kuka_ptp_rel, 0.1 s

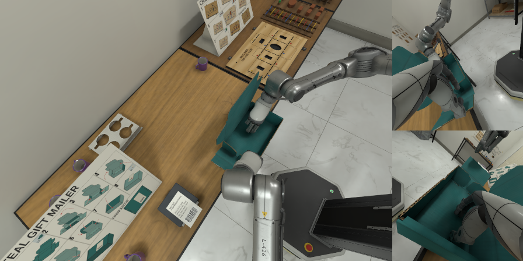R joints 37 36 -54 104 67 -61 -32, 550 -59 749, 5 -1 -100, 1 100 -1, 44, tips 14 21 134, 25 81 135, 7 81 136, -11 43 71. L joints 31 59 -40 127 85 -67 -32, 478 187 866, 0 0 -100, 1 100 0, 13, tips 15 -24 122, 20 -59 122, 7 -47 72, -11 -45 63. Torso joints 721. Base. Camera 528 393 1548, 27 -31 -91, -81 -58 -4

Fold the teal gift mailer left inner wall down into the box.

R: GRIP(52.0)
L: PTP_REL {A1 -2.23, A2 0.84, A3 3.57, A4 -3.18, A5 6.28, A6 0.90, A7 -7.06}
L: GRIP(31.0)
L: SET_thumb({thumb_x -1.1, thumb_y 3.1, thumb_z 3.6})
L: SET_index({index_x -0.9, index_y -5.6, index_z 0.2})
L: SET_middle({middle_x -0.5, middle_y 0.0, middle_z 3.1})
L: SET_ring({ring_x 0.0, ring_y 0.8, ring_z 2.1})
